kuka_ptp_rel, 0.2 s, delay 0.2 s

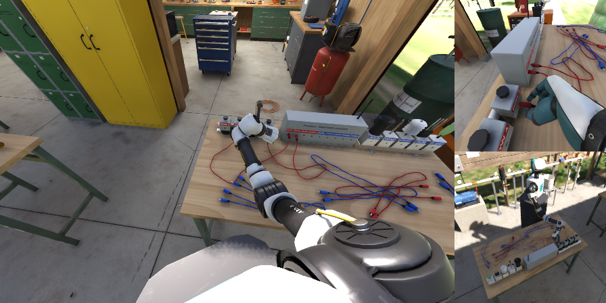R joints 33 10 65 -38 -87 134, 563 -465 70, 54 -31 -78, -58 -81 -8, 7, tips 13 32 124, 15 63 126, 7 45 64, -10 42 57, -22 41 52. Torso joints 395. Base. Head -22 48. Camera 71 -33 635, 61 -25 -75, -37 -93 0

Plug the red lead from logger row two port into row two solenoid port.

PTP_REL {A1 -1.80, A2 -0.06, A3 2.12, A4 -0.46, A5 1.21, A6 0.99}
GRIP(9.2)
SET_middle({middle_x 0.0, middle_y 1.1, middle_z 0.7})
SET_ring({ring_x 0.1, ring_y -0.5, ring_z 2.1})
SET_little({little_x -0.9, little_y 0.8, little_z 0.0})
